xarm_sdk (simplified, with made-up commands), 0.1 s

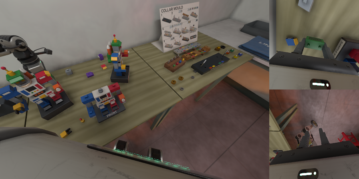R 337 -478 182, -18 11 -98, -52 -85 0, 33. L 374 580 54, 0 1 -100, -61 -79 0, 55. Base. Head 12 54. Camera 112 15 457, 58 12 -81, 21 -98 0
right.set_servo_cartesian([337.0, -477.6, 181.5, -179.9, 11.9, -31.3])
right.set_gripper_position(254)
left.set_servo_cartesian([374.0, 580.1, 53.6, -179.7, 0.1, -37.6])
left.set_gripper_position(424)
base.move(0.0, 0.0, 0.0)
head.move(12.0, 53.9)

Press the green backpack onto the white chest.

right.set_servo_cartesian([336.9, -477.7, 181.4, -179.9, 12.0, -31.3])
left.set_servo_cartesian([384.6, 535.3, 69.6, -179.7, 0.1, -27.6])
left.set_gripper_position(348)
